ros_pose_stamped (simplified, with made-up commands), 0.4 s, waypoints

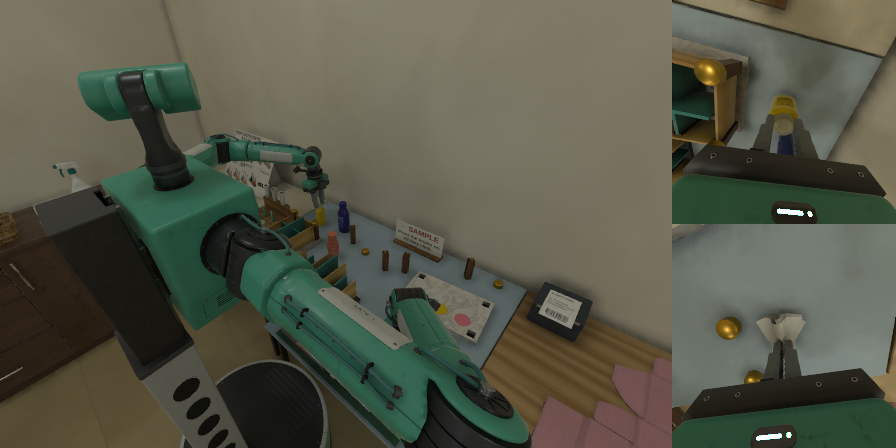R 306 -440 20, 1 1 -100, -5 -100 -1, 4. L 625 199 109, 0 -6 -100, 100 3 0, 28. Base. Camera -124 -667 772, 58 59 -56, 69 -72 -6
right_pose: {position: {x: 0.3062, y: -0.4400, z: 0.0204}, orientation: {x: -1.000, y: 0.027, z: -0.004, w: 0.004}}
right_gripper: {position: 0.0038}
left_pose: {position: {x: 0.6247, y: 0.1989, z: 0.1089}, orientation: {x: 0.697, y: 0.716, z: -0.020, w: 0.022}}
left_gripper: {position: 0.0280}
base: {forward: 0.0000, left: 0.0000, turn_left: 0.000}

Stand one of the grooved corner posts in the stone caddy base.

right_pose: {position: {x: 0.3064, y: -0.4402, z: 0.0219}, orientation: {x: -1.000, y: 0.023, z: -0.003, w: 0.005}}
right_gripper: {position: 0.0532}
left_pose: {position: {x: 0.6240, y: 0.1988, z: 0.1077}, orientation: {x: 0.697, y: 0.716, z: -0.020, w: 0.021}}
left_gripper: {position: 0.0481}
base: {forward: 0.0001, left: -0.0001, turn_left: 0.000}
